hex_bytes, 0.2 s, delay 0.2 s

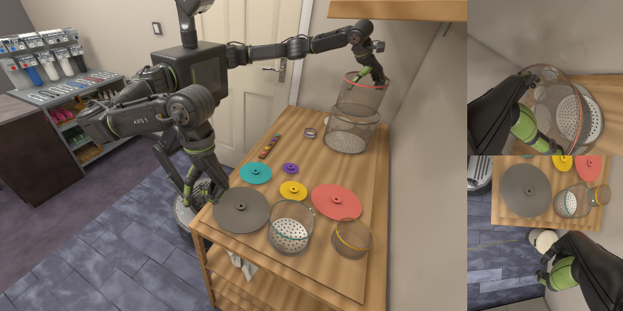R -99 381 312, -48 79 -38, 75 59 30, 4, tips 16 33 124, 16 60 125, 7 44 74, -10 40 66, -22 39 59. L 523 347 856, -12 99 -2, -98 -12 -16, 96, tips 12 15 120, 21 -124 113, 4 -119 116, -12 -123 111, -28 -117 92. Base. Camera 635, -2 62 78, 100 3 0

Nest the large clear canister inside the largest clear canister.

800800800800800800F6A8008008008008008008008008008008008008008008008277A4911800800800000800800800800800800800800800800800800800800800800800800
